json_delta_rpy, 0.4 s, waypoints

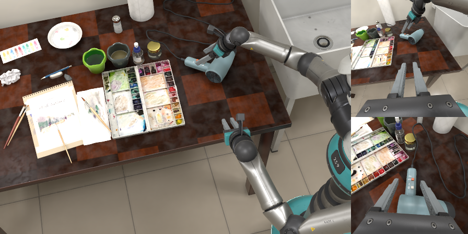R 320 -652 99, 50 -36 -79, -66 -75 -8, 61. L 323 -294 180, -2 -82 -57, -100 5 -3, 18. Camera 640 553 1686, -8 -52 -85, -97 22 -4

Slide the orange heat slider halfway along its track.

{"right": {"position": {"x": 6.8, "y": -11.3, "z": -66.6}, "rotation": {"roll": -1.1, "pitch": 0.1, "yaw": -0.5}}, "left": {"position": {"x": 0.2, "y": 0.0, "z": -0.1}}}
